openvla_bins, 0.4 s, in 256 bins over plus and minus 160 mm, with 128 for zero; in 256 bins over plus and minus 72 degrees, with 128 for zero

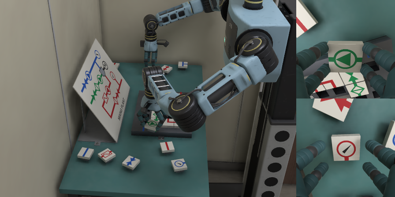R 15 -184 1994, 1 83 56, -14 55 -82, 54, tips 19 -35 131, 19 35 131, -19 34 131, -19 -35 131. L 17 99 1542, 0 83 55, -91 -23 35, 43, tips 19 29 130, 19 -30 131, -19 -30 131, -19 29 131. Base. Camera 1808, -1 -83 -56

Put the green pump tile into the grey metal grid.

128 128 128 128 128 128 122 128 128 128 128 128 128 128 128 128 128 128 128 136 98 173 127 59 81 63 128 128 128 128 128 128 128 128 128 128 128 128 128 128 128
